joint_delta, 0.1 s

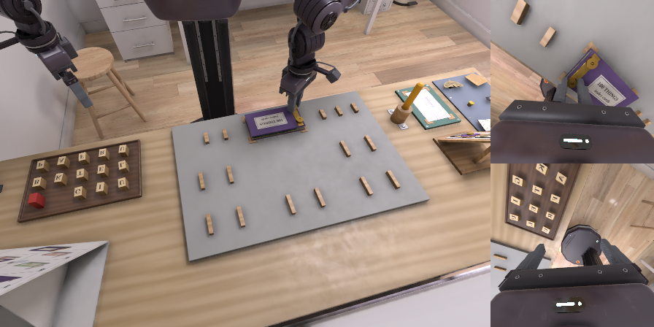R joints 149 66 -141 133 -80 19 -161, 350 -284 183, 0 0 -100, -76 -65 0, 110. L joints 111 75 -129 137 -73 -10 -162, 301 273 54, 0 0 -100, 75 -66 0, 19. Torso joints 699. Base. Camera 871 122 629, -54 0 -84, 3 100 -2

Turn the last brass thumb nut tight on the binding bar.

L501500500499500503476511 B500500500
